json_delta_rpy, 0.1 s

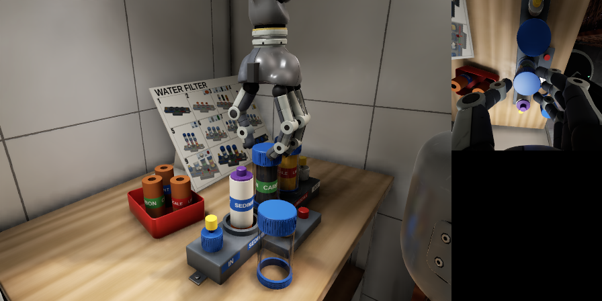R 521 73 905, 0 0 -100, -80 -60 0, 60, tips 0 -42 175, 30 25 178, 0 41 178, -30 26 178. Camera 41 310 1081, 90 -28 -34, -31 -95 -3

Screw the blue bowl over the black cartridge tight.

{"arm": {"position": {"x": 0.0, "y": 0.4, "z": 3.2}, "rotation": {"roll": 0.0, "pitch": 0.0, "yaw": 10.8}, "grip": 0.47, "thumb": {"thumb_x": 0.0, "thumb_y": 1.3, "thumb_z": 0.0}, "index": {"index_x": 0.0, "index_y": 2.9, "index_z": 0.1}, "middle": {"middle_x": 0.0, "middle_y": -2.4, "middle_z": 0.0}}}
